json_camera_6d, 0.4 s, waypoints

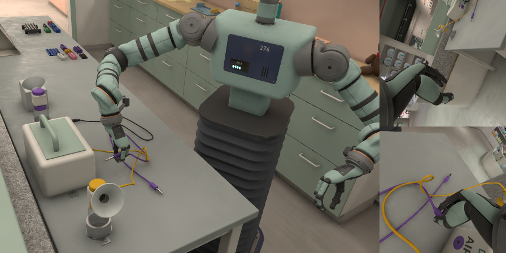R -227 90 1088, -30 68 67, 60 68 -42, 8, tips 13 29 104, 18 50 105, 3 49 105. L 339 194 849, -17 97 19, 91 9 40, 26, tips 13 -20 104, 18 -58 105, 3 -59 105. Base. Camera 708, 11 -86 -51
{"right": {"position": [-0.227, 0.090, 1.088], "rotation": [0.743, -0.275, 0.611, 0.599, 0.681, -0.422], "gripper": 0.008, "thumb": [0.013, 0.029, 0.104], "index": [0.018, 0.050, 0.105], "middle": [0.003, 0.049, 0.105]}, "left": {"position": [0.339, 0.194, 0.849], "rotation": [-0.366, -0.239, 0.899, 0.914, 0.088, 0.396], "gripper": 0.026, "thumb": [0.013, -0.020, 0.104], "index": [0.018, -0.058, 0.105], "middle": [0.003, -0.059, 0.105]}, "base": [0.000, 0.000, 0.000]}

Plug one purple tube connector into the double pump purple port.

{"right": {"position": [-0.252, 0.101, 1.078], "rotation": [0.753, -0.258, 0.605, 0.583, 0.688, -0.431], "gripper": 0.000, "thumb": [0.014, 0.053, 0.093], "index": [0.017, 0.037, 0.100], "middle": [0.004, 0.039, 0.100]}, "left": {"position": [0.339, 0.195, 0.848], "rotation": [-0.366, -0.240, 0.899, 0.914, 0.087, 0.396], "gripper": 0.026, "thumb": [0.012, -0.020, 0.104], "index": [0.017, -0.058, 0.105], "middle": [0.004, -0.059, 0.105]}, "base": [0.000, 0.000, 0.000]}
